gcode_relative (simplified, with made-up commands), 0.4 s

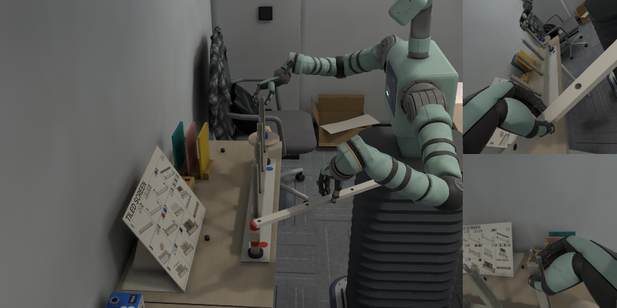R 504 -125 322, 10 80 -59, 98 -17 -5, 16, tips 10 31 103, 19 58 105, 2 60 108. L 301 498 332, 0 0 -100, -54 84 0, 17, tips 12 -27 106, 18 -56 105, 4 -57 107. Base. Camera 417 1708 1146, 10 -86 -49, -99 -9 -4

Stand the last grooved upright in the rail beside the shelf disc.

T1 G91 G1 X0.1 Y-0.1 Z-8.5 A0.0 B0.0 C0.0 S1.2
T2 G91 G1 X0.0 Y0.0 Z0.0 A0.0 B0.0 C0.0 S2.6
